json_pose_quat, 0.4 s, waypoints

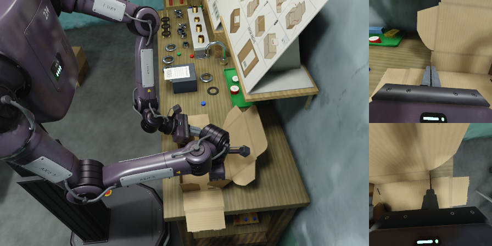R 490 -123 87, 2 -1 -100, -2 -100 1, 0. L 476 84 52, 88 -2 -47, -2 -100 1, 1. Base. Camera 416 -567 916, -1 64 -77, 99 -8 -8
{"right": {"position": [0.490, -0.123, 0.087], "rotation": [0.004, 1.000, -0.012, 0.012], "gripper": 0.000}, "left": {"position": [0.476, 0.084, 0.052], "rotation": [0.008, 0.856, -0.008, 0.517], "gripper": 0.001}, "base": [0.000, 0.000, 0.000]}

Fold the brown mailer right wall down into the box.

{"right": {"position": [0.490, -0.123, 0.080], "rotation": [0.003, 1.000, -0.012, 0.009]}, "left": {"position": [0.477, 0.085, 0.048], "rotation": [0.006, 0.857, -0.010, 0.516], "gripper": 0.022}}
